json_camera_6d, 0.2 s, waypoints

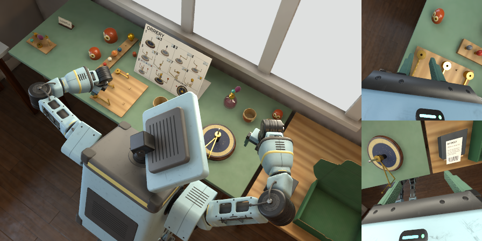R 333 131 1450, -3 48 88, 82 51 -25, 110. L -464 -166 1838, -43 27 86, 39 -81 44, 41. Base. Camera 1635, 2 -47 -88
{"right": {"position": [0.333, 0.131, 1.450], "rotation": [0.568, -0.715, 0.408, 0.822, 0.509, -0.254], "gripper": 0.110}, "left": {"position": [-0.464, -0.166, 1.838], "rotation": [-0.818, -0.523, -0.240, 0.387, -0.809, 0.442], "gripper": 0.041}, "base": [0.000, 0.000, 0.000]}

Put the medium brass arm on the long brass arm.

{"right": {"position": [0.333, 0.131, 1.450], "rotation": [0.568, -0.714, 0.408, 0.822, 0.509, -0.254], "gripper": 0.110}, "left": {"position": [-0.480, -0.161, 1.863], "rotation": [-0.831, -0.493, -0.256, 0.350, -0.822, 0.449], "gripper": 0.041}, "base": [0.000, 0.000, 0.000]}
